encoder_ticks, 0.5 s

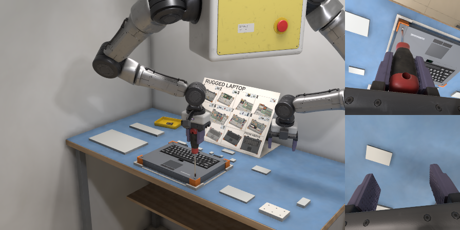R joints -31 36 -27 117 3 -67 74, 176 -275 133, 18 -8 -98, -53 -85 -3, 81. L joints 55 23 -124 120 35 -73 -114, 204 79 200, 0 0 -100, 77 64 0, 31. Torso joints 653. Base. Camera -1162 608 829, 89 -29 -34, -31 -95 -1
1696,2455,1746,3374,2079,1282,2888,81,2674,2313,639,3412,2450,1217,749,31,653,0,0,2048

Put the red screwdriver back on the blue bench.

1772,2676,1630,3548,2178,1462,2575,52,2750,2308,686,3445,2417,1376,645,22,654,0,0,2048
